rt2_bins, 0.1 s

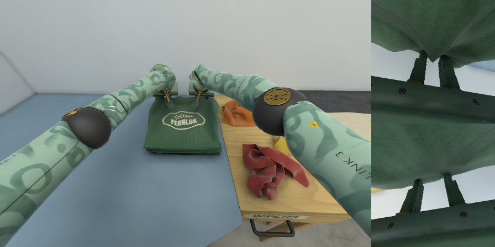R 802 -82 881, 63 -12 -77, 17 98 -2, 36. L 802 99 880, 63 8 -78, -12 99 0, 21. Base. Head 0 43. Camera 204 0 1252, 73 0 -68, 0 -100 0

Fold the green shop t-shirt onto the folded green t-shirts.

0 128 128 128 128 128 128 139 128 128 128 128 129 128 149 128 128 128 128 128
